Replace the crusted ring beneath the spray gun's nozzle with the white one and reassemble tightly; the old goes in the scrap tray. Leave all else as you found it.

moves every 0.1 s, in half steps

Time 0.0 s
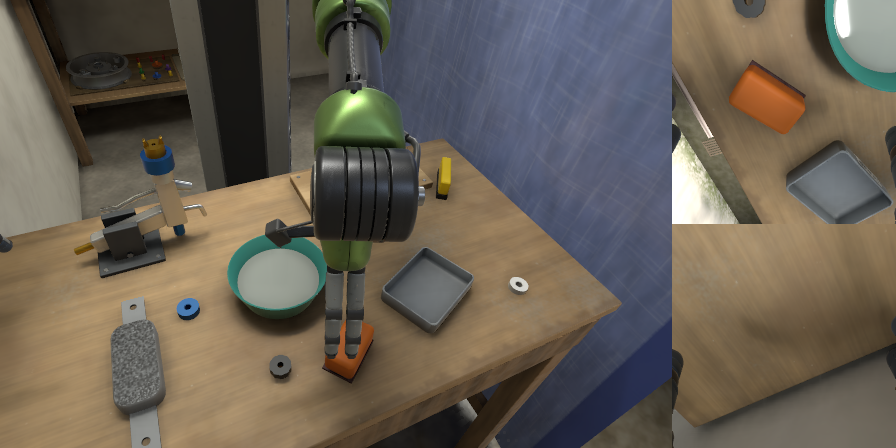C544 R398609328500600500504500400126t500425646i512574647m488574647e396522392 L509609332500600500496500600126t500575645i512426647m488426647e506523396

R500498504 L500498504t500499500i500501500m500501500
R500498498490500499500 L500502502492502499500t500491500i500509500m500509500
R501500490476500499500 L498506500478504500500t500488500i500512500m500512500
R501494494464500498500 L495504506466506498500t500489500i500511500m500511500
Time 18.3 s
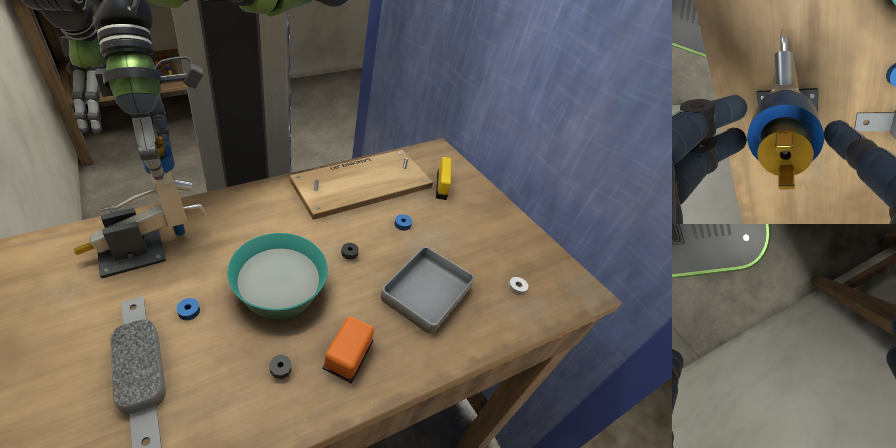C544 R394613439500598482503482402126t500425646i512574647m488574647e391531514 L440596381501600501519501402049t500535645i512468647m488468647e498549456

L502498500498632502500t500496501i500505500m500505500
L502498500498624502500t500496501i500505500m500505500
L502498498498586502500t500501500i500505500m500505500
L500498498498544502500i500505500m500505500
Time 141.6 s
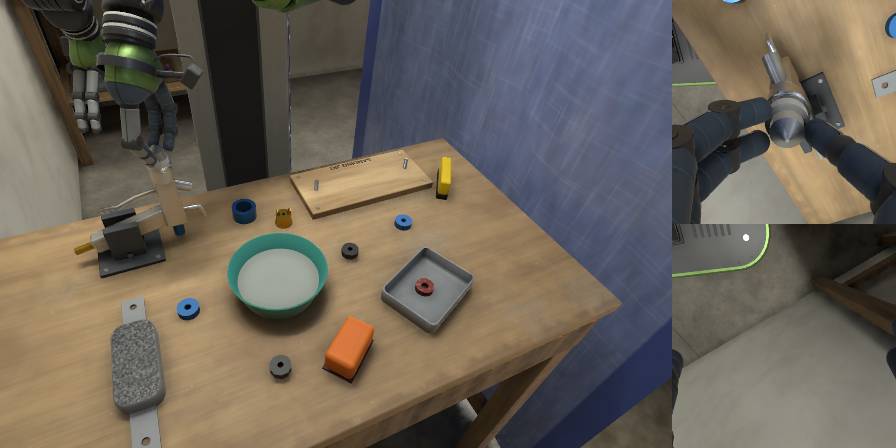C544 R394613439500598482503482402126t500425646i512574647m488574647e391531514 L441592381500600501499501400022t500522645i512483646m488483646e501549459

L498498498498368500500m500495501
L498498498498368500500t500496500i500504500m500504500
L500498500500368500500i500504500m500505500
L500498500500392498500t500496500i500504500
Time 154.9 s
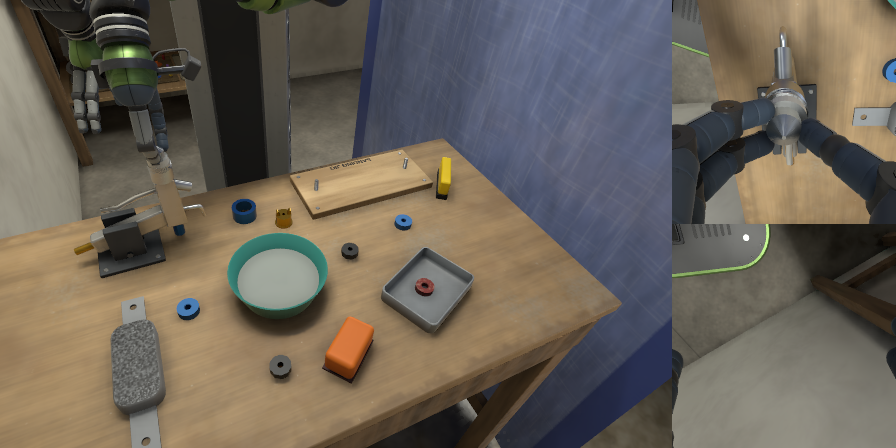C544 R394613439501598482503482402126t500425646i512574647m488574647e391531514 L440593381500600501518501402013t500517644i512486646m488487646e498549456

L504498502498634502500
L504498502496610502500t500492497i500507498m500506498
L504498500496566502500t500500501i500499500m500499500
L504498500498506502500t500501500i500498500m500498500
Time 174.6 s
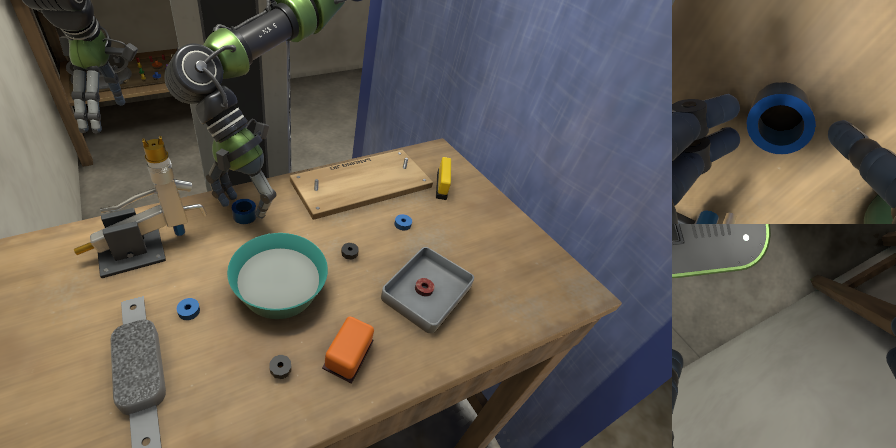C544 R394613439500598482503482402126t500425646i512574647m488574647e391531514 L467632397500600500587500451055t500537645i512464646m488465646e507549465

L500526502
L500514502
L500506500
hold
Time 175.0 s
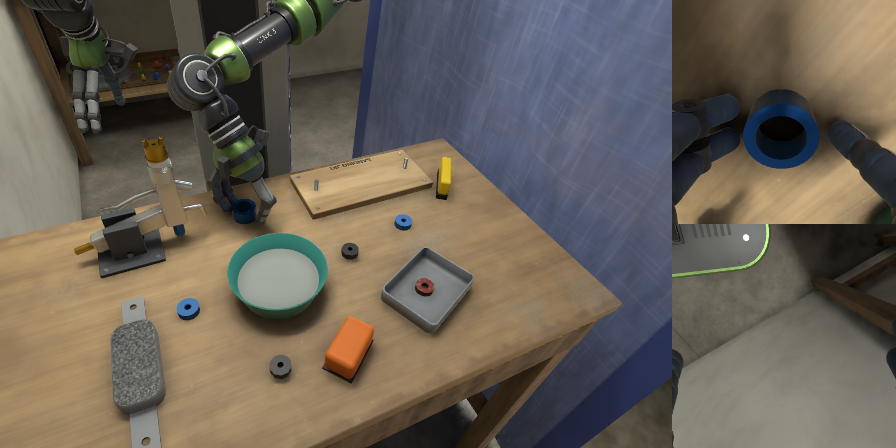C544 R394613439500598482503482402126t500425646i512574647m488574647e391531514 L467635397500600500587500451055t500537645i512464646m488465646e507549465

Lt500496500i500504500m500504500
Lt500495500i500505500m500505500
Li500505500
Lt500496500i500505500m500505500
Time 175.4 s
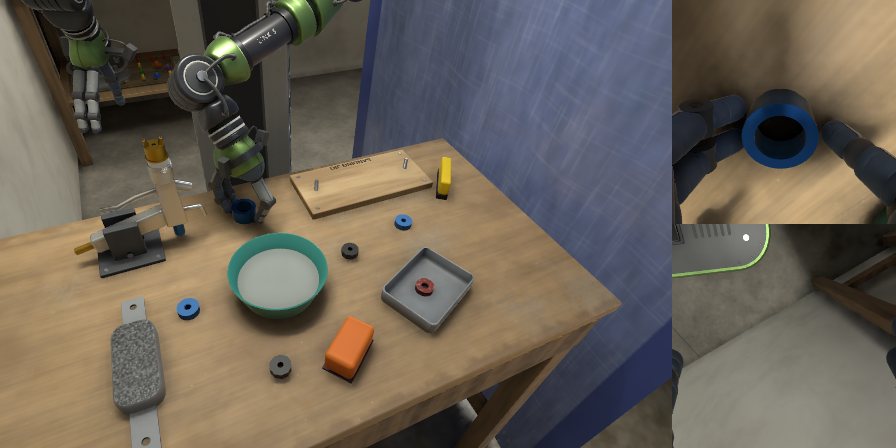C544 R394613439500598482503482402126t500425646i512574647m488574647e391531514 L467635397500600500587500451047t500533645i512469646m488469646e507549465

Lt500496500i500505500m500505500
Lt500496500i500505500
Lt500496500i500505500m500504500
Lt500496500i500505500m500504500
Lt500501500i500499500m500501500
Lt500496499i500503499m500503499
Lt500490498i500507498m500506499
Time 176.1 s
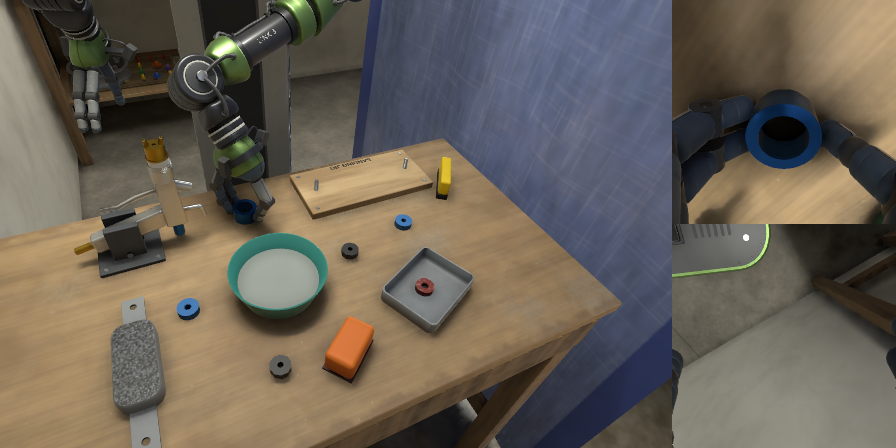C544 R394613439500598482503482402126t500425646i512574647m488574647e391531514 L467635397500600500587500451038t500529645i512474647m488474646e507549465

Lt500486496i500510497m500509497
Lm500509498
Li500511498m500510498
Li500511497
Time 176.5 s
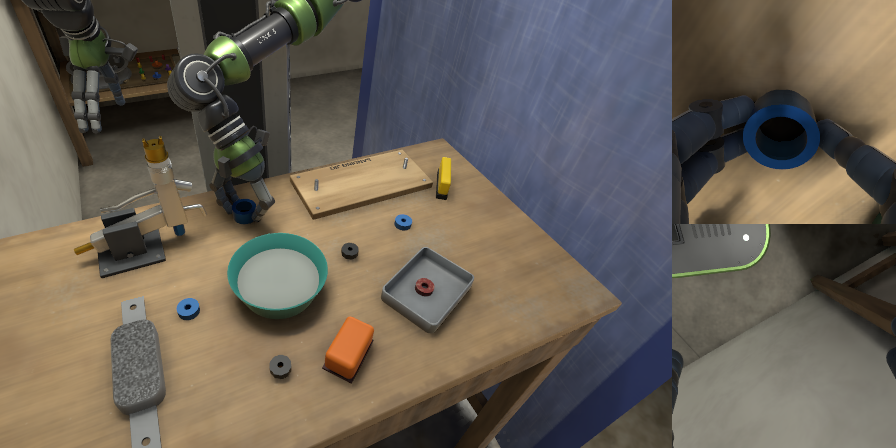C544 R394613439500598482503482402126t500425646i512574647m488574647e391531514 L467635397500600500587500451036t500527645i512474646m488474646e507549465

hold
Lm500511497
hold
hold
L500476502
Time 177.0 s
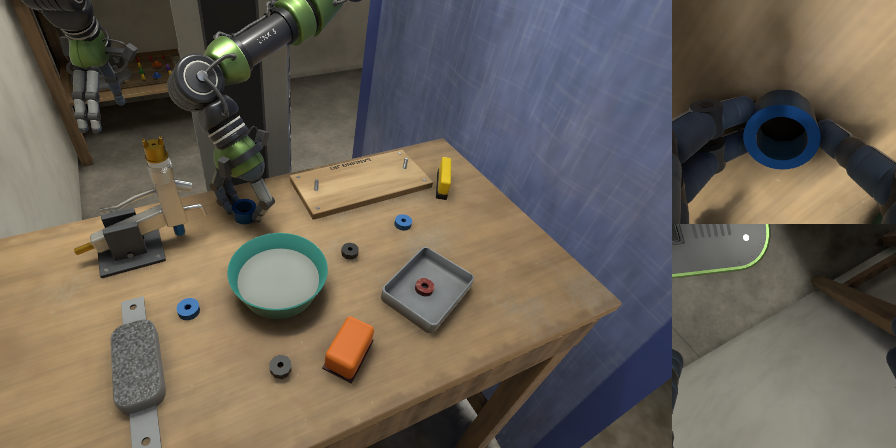C544 R394613439500598482503482402126t500425646i512574647m488574647e391531514 L467635397500600500587500451036t500527645i512474646m488474646e507549465

L500450502
L500418500500502500500
L500398500500504500500
L498382500500508500500
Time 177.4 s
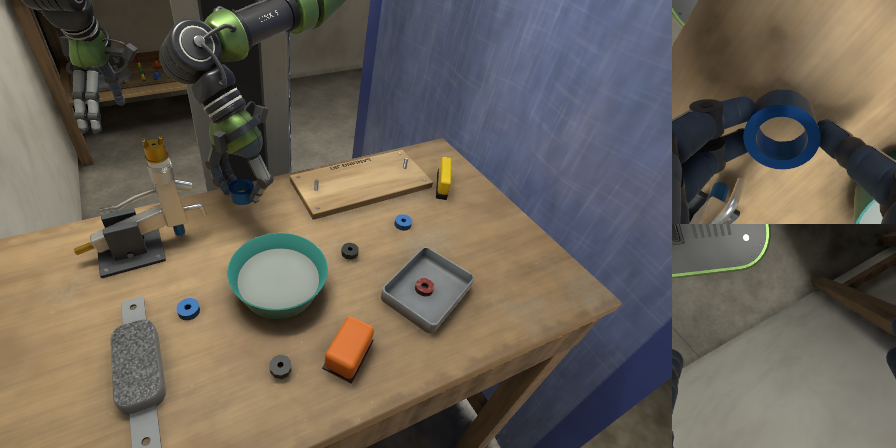C544 R394613439500598482503482402126t500425646i512574647m488574647e391531514 L466621396500600500586500449036t500527645i512474646m488474646e509549467

L496374498500508500500
L494370497500508500500
L490368495500508500500
L485368490500508498500
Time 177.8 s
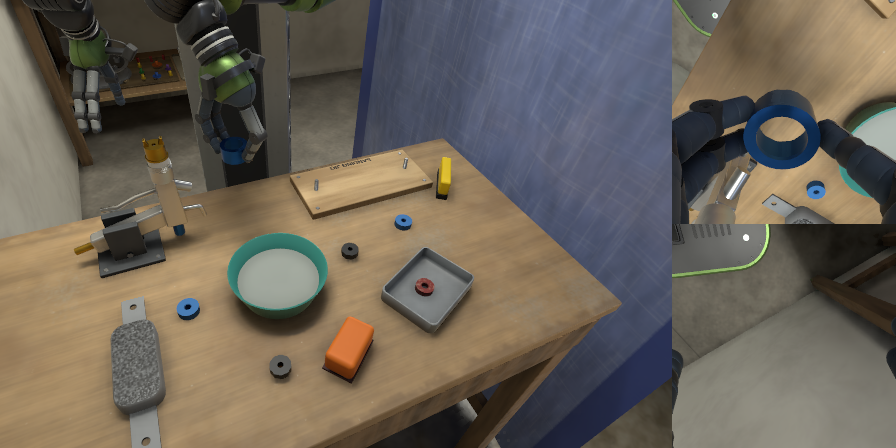C544 R394613439500598482503482402126t500425646i512574647m488574647e391531514 L465598396500600499583500445036t500527645i512474646m488474646e510549468

L477370485500508500500
L468376480498512502500
L455386473496514504500
L434416461496514504500
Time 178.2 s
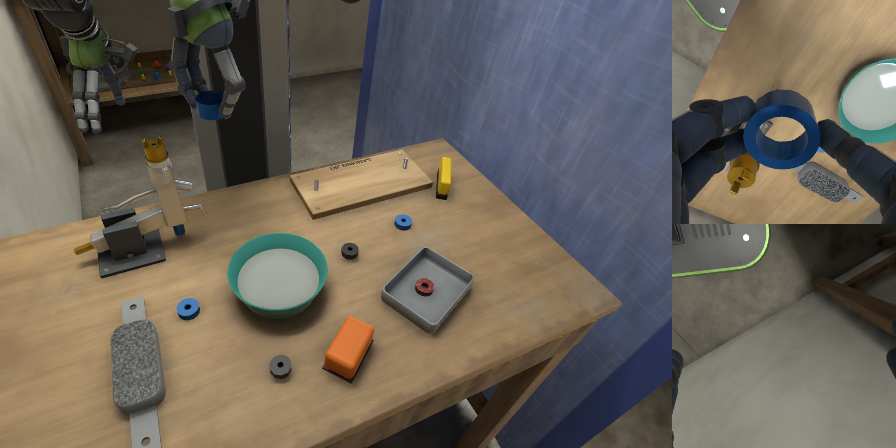C544 R394613439500598482503482402126t500425646i512574647m488574647e391531514 L459577392498600498579500439036t500527645i512474646m488474646e505550463

L415450448498512502500
L408490444502508498500
L411518446504502496500
L436538461504500496500
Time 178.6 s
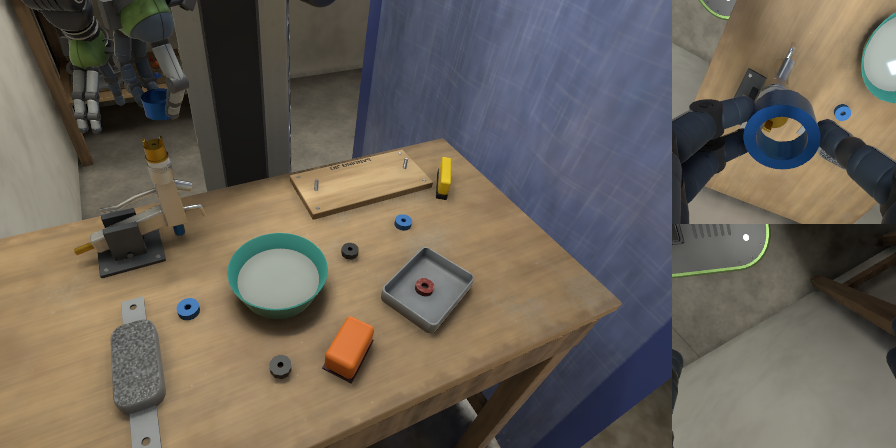C544 R394613439500598482503482402126t500425646i512574647m488574647e391531514 L444575382500600499577500436036t500527645i512474646m488474646e492548451

L464542478
L487532493
hold
hold
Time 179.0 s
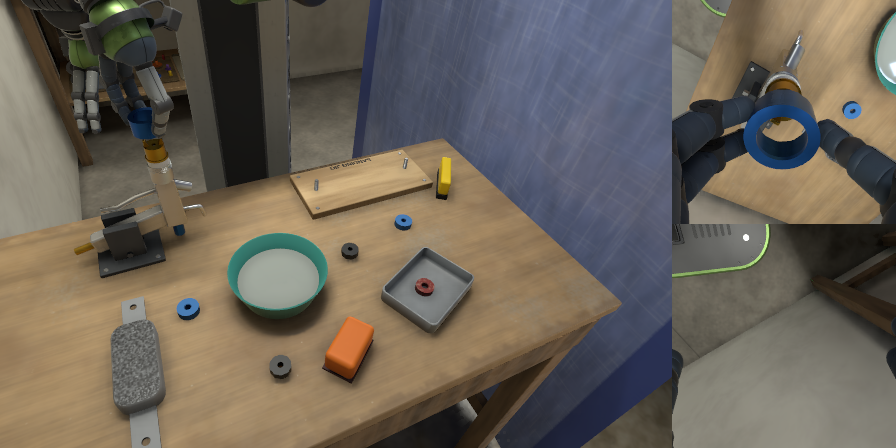C544 R394613439500598482503482402126t500425646i512574647m488574647e391531514 L440580380500600500577500436036t500527645i512474646m488474646e488547448

hold
hold
L500510500
L500520500
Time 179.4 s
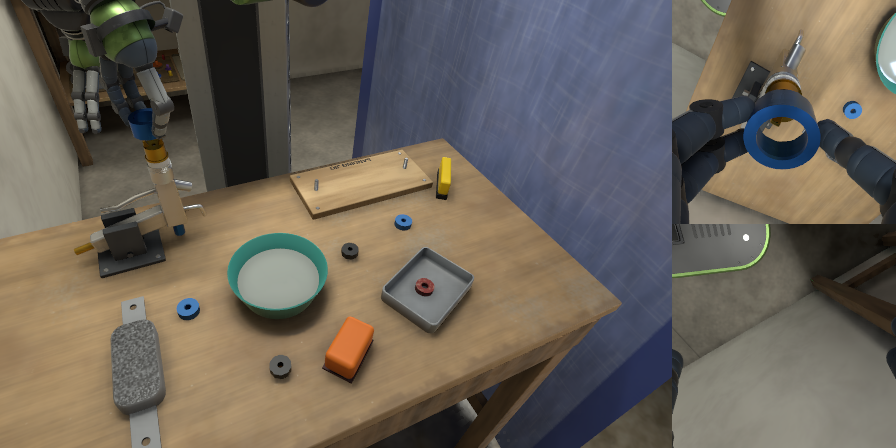C544 R394613439501598482503482402126t500425646i512574647m488574647e391531514 L440581380500600500577500436036t500527645i512474646m488474646e489547448

L502528502
L502530502
L502528502
L502524502
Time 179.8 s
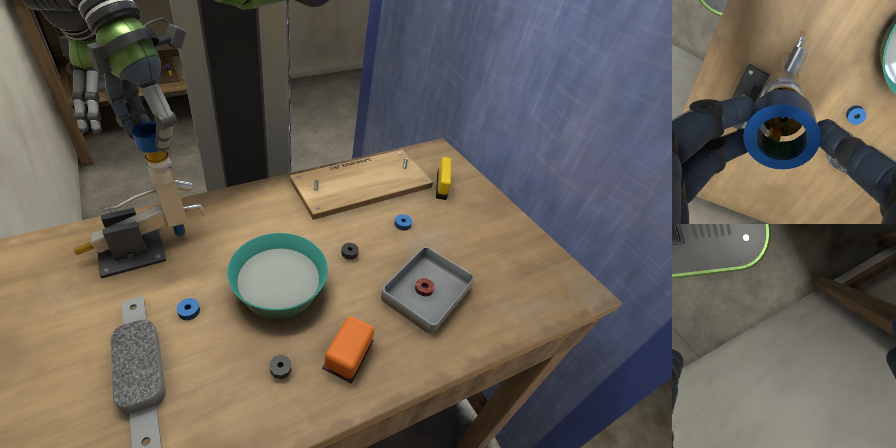C544 R394613439500598482503482402126t500425646i512574647m488574647e391531514 L440586381500600500577500436036t500527645i512474646m488474646e490548449

L502516502
hold
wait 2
L502500500
L502502500
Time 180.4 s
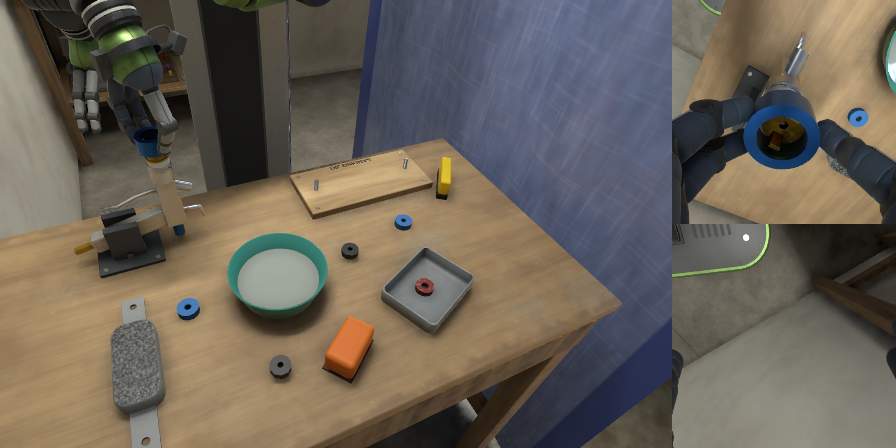C544 R394613439500598482503482402126t500425646i512574647m488574647e391531514 L440588381500600500577500436036t500527645i512474646m488474646e490548449

L502508500
L502512500
L502512500
hold
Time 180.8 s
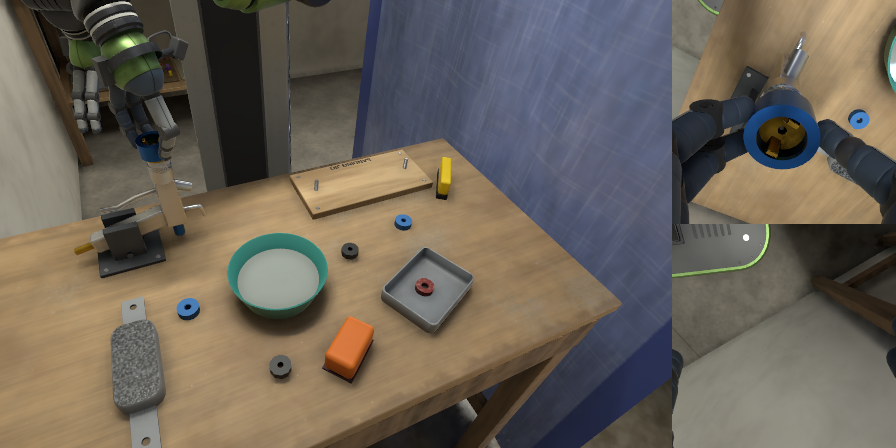C544 R394613439500598482503482402126t500425646i512574647m488574647e391531514 L441590380500600500577500436036t500527645i512474646m488474646e490548449

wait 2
L502500502
hold
L502504502
L502508502
L502512502
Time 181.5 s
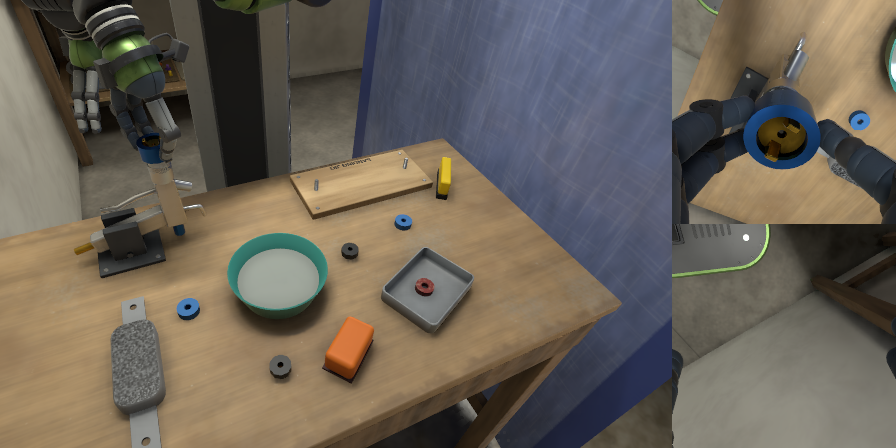C544 R394613439500598482503482402126t500425646i512574647m488574647e391531514 L441591381500600500577500436036t500527645i512474646m488474646e490548449

L500512502
L500508502
hold
L502502500
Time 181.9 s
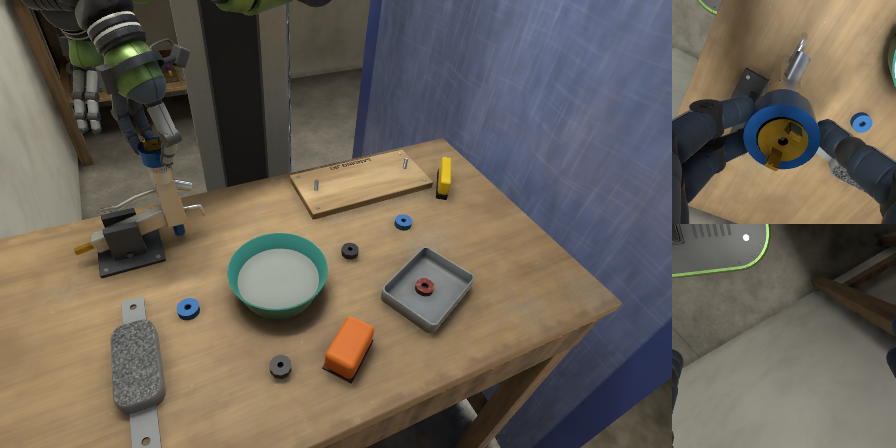C544 R394613439500598482503482402126t500425646i512574647m488574647e391531514 L440593381500600499577500436036t500527645i512474646m488474646e490548450

hold
hold
L502504502
L502508502
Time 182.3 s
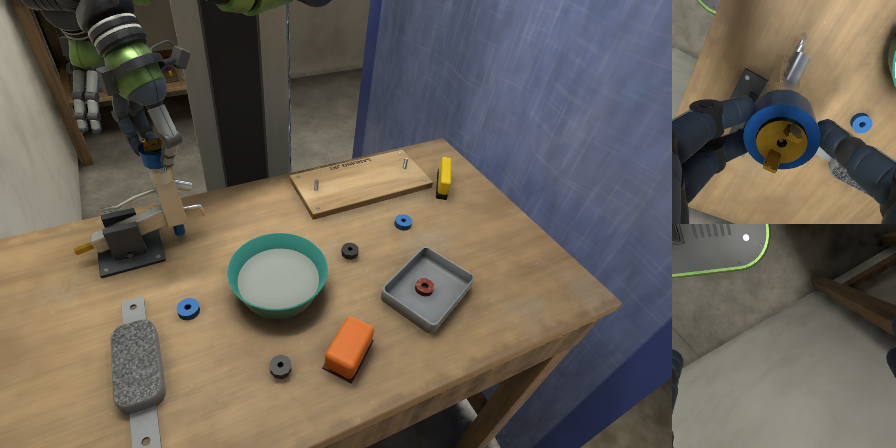C544 R394613439500598482503482402126t500425646i512574647m488574647e391531514 L441593381500600500577500436036t500527645i512474646m488474646e491548450

L502512502
L500512500500506500500
L500510500500538500500
L502504500500574500500
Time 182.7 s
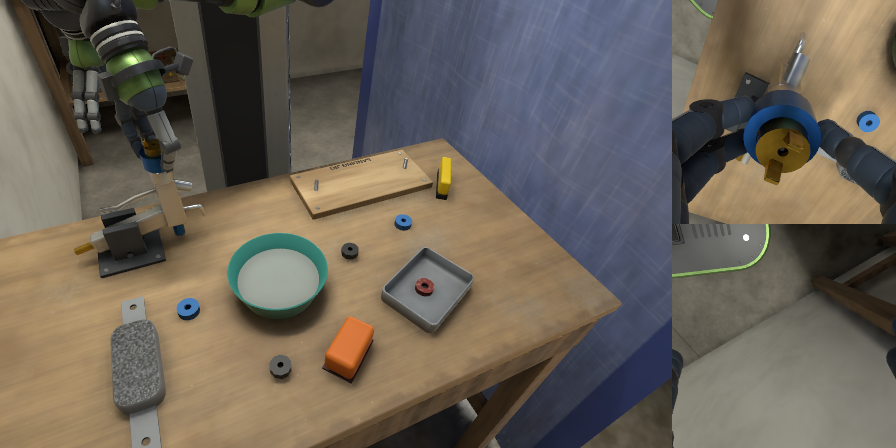C544 R394613439501598482503482402126t500425646i512574647m488574647e391531514 L441595381500600500573500431035t500527645i512474646m488474646e491548450

L502502500500602500500
L502502500500612500500
L502502500500614500500
L504502500498614500500
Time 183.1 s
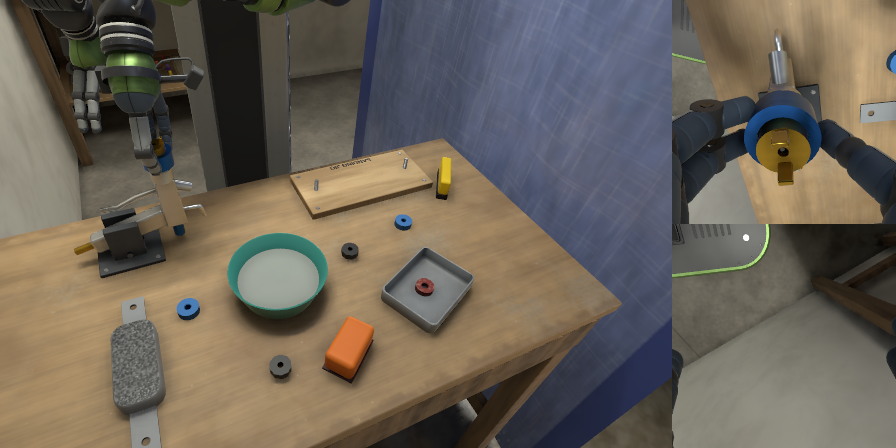C544 R394613439500598482503482402126t500425646i512574647m488574647e391531514 L440595381500600501510501401035t500527644i512474646m488475646e499549457

L504502500498616502500
L502502500498610502500t500491498i500508498m500508498
L502500502498578502500t500497500i500503500m500503500
L500498502498534502500t500501500i500499500m500499500
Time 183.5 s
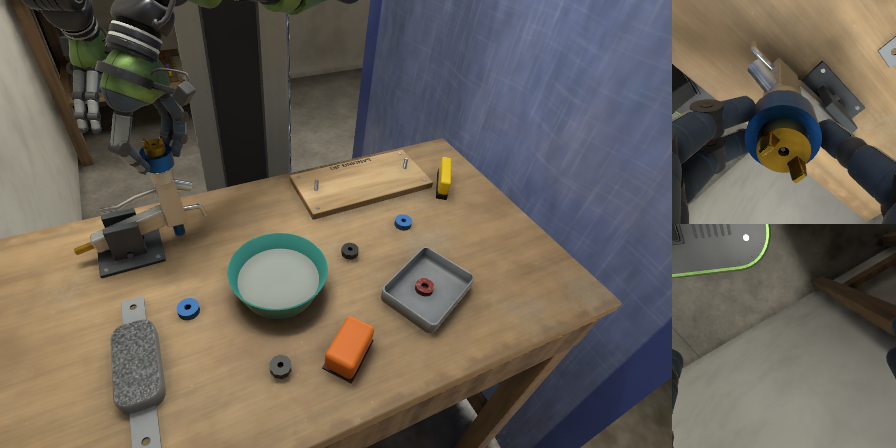C544 R394613439500598482503482402126t500425646i512574647m488574647e391531514 L440595381500600500455500411037t500528645i512474646m488474646e504550461

L500498502500470500500t500502500i500498500m500498500
L500498502500416500500t500502500i500496500m500496500
L500498502500380500500t500503500i500495500m500495500
L500498500498368500500
